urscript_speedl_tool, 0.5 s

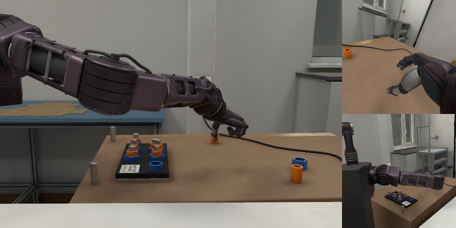R 158 216 827, 3 88 48, 96 -15 23, 57, tips 13 5 105, 20 74 105, 5 74 105, -8 34 56, -18 33 50. Base. Camera 321, 0 19 98, 100 -1 0

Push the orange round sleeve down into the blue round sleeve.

speedl(in_tool([-0.120, 0.159, -0.033, -0.44, -0.02, 0.56]), a=5)
rq_move(75)
set_thumb([0.000, 0.000, 0.000])
set_index([0.000, 0.000, 0.000])
set_middle([0.000, 0.000, 0.000])
set_ring([0.000, 0.000, 0.000])
set_little([0.000, 0.000, 0.000])
set_base([0.000, 0.000, 0.000])
